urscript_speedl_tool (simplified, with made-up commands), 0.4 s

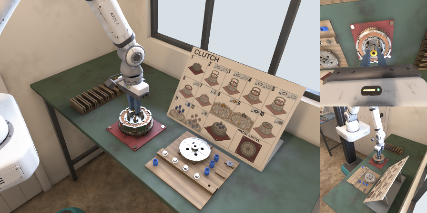R -90 567 704, -1 100 0, -73 0 69, 20. Camera 672, 0 62 78, 100 -1 0

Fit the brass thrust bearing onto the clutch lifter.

speedl(in_tool([0.000, 0.000, 0.018, 0.00, 0.00, 0.00]), a=5)
rq_move(254)
